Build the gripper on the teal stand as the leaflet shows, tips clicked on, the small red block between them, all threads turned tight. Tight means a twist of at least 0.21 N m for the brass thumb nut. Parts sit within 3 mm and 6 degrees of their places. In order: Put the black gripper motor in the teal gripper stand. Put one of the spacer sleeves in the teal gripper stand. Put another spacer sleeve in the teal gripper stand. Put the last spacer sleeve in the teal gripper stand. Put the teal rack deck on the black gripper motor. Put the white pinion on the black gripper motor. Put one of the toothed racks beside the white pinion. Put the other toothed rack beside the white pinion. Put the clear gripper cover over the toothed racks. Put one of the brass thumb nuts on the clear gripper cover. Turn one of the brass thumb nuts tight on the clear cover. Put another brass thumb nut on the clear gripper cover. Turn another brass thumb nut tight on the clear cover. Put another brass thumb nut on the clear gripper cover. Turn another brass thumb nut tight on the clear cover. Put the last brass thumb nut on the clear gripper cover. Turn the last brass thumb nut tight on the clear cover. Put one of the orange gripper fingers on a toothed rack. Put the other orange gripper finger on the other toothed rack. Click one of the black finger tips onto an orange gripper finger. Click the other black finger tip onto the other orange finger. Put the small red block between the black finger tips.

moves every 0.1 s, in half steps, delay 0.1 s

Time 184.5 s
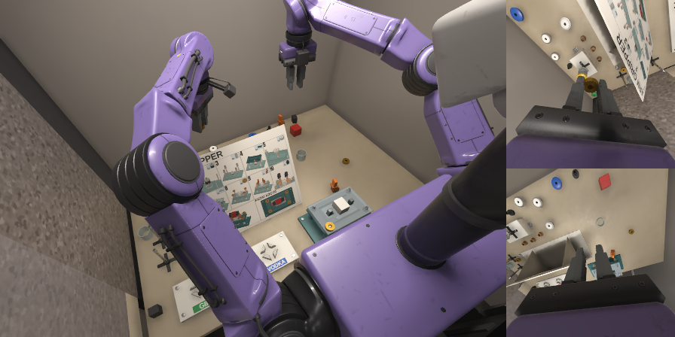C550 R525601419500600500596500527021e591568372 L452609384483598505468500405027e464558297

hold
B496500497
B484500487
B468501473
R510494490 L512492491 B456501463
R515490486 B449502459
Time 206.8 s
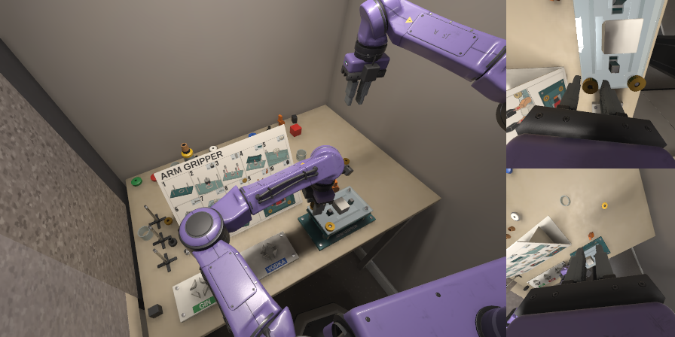C550 R564602394500600500600500508021e620568335 L537667346500600500526500403038e466614302

L500500500500364500500e500456500
L500498500500360500500
L500498500500360500500e503460499
L500498500500360500500
L500500500500360500500e505458498
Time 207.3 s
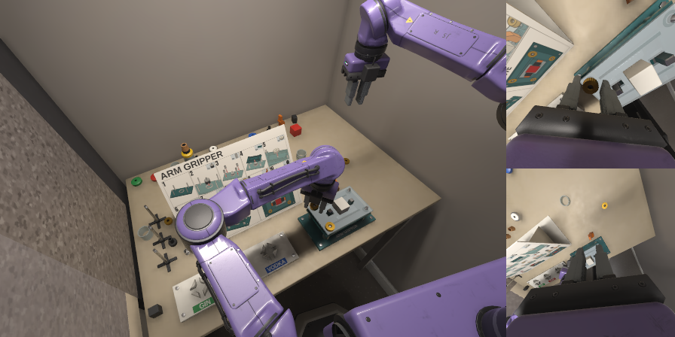C550 R564602394500600500600500508021e620568335 L537667346499600500594500466038e466605302

L500500500500360500500
L500500500502360501500e508456497
L500500500502358501500
L498498499500358500500e514456498
L498498499500360500500
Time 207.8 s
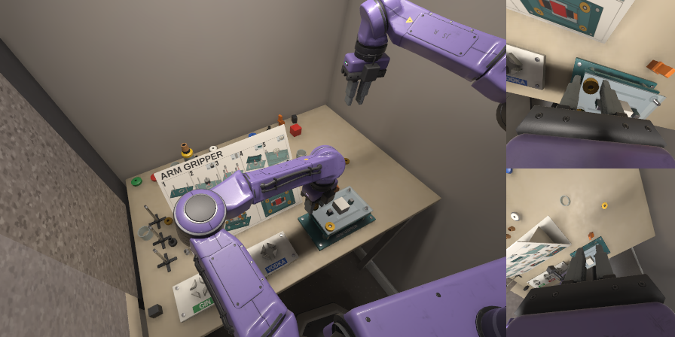C550 R564601394500600500600500508021e620568335 L537667346499600500577500563038e468596302

L500498500500360500500e516452495
L500500500500360500500
L500500500500360500500e521454495
L500498500500360500500
L500498500500360500500e526452493
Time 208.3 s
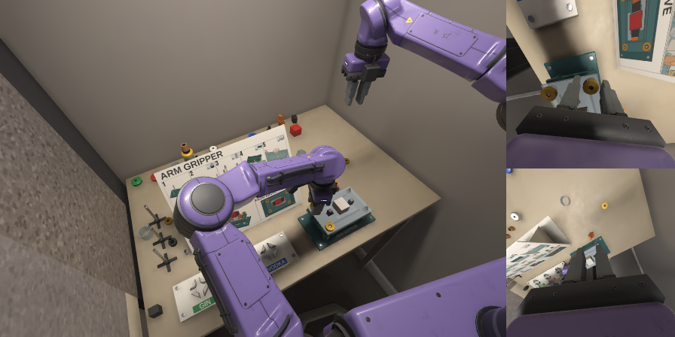C550 R564602394500600500600500508021e620568335 L537667346500600500485500599038e472585301

L500498500502360501500
L500500500502360501500e534450490
L501500498500360500500
L500500500500360500500e539452489
L500498500500360500500
